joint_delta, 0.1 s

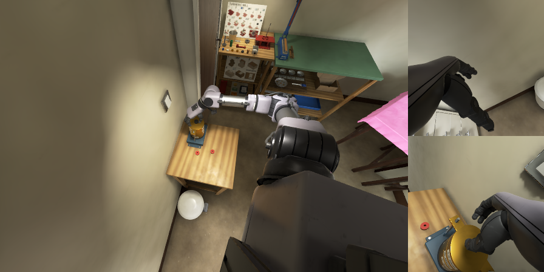R joints -13 58 104 80 -52 -36, 413 -451 228, -1 4 -100, 78 63 2, 45, tips 15 17 124, 23 77 125, 5 77 125, -11 40 65, -27 38 58. L joints -56 0 131 -14 -39 22, 170 294 165, 0 0 -100, -97 -25 0, 96, tips 15 12 123, 26 -105 124, 5 -106 125, -16 -106 122, -40 -102 103. Torso joints 781. Base. Head -67 63. Camera 184 -58 944, 17 -41 -89, -92 -39 0

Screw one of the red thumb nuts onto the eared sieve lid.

R467446572398494561499t500500500i500500500m500500500r500500501l500500501 L499501500499500501500 B500500500
